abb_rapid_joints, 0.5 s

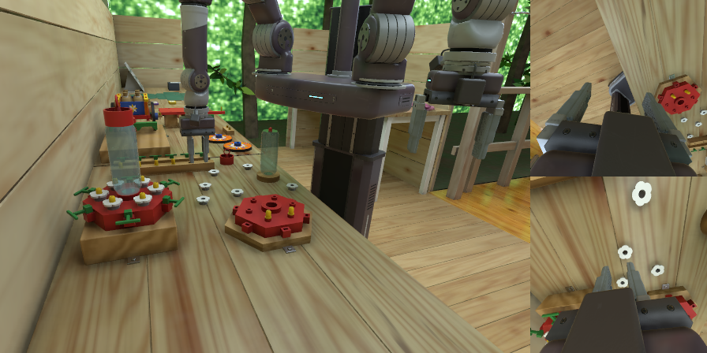R joints 2 29 45 104 3 2 108, 343 -197 105, 0 0 -100, -92 40 0, 30. L joints 53 9 25 121 1 25 -19, 236 424 267, 1 0 -100, 57 -82 0, 94. Torso joints 825. Base. Camera 819 589 405, -64 -67 -37, -73 68 4
T_ROB_R: MoveAbsJ [1.9,28.8,45.3,104.0,3.4,2.0,108.1], vmax, fine, tool0;
T_ROB_R: g_MoveTo 30.4;
T_ROB_L: MoveAbsJ [53.4,8.8,24.6,120.6,0.8,25.4,-19.3], vmax, fine, tool0;
T_ROB_L: g_MoveTo 94.0;
Set_torso [825.2];
Set_base [0.0,0.0,0.0];

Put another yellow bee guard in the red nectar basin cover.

T_ROB_R: MoveAbsJ [26.9,31.5,44.0,98.6,0.3,6.0,86.3], vmax, fine, tool0;
T_ROB_L: MoveAbsJ [53.4,9.5,23.8,121.1,0.6,25.0,-19.1], vmax, fine, tool0;
Set_torso [826.2];
Set_base [-0.2,0.0,0.0];
